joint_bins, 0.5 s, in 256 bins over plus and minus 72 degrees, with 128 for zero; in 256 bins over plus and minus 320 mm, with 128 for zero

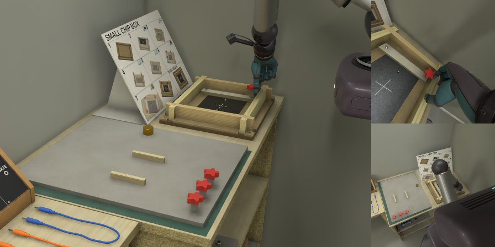R joints 1 58 -37 112 0 2 68, 406 -300 80, -1 6 -100, 7 -100 -6, 30, tips 15 17 124, 14 81 125, 6 43 74, -10 40 66, -21 39 59. Torso joints 844. Base. Camera 133 1230 630, 29 -86 -41, -94 -34 4

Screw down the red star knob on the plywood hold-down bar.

129 127 131 126 123 123 122 69 128 128 128 128 127 128 128 128 128 128 128 128 128 128 128 128 128 128 128
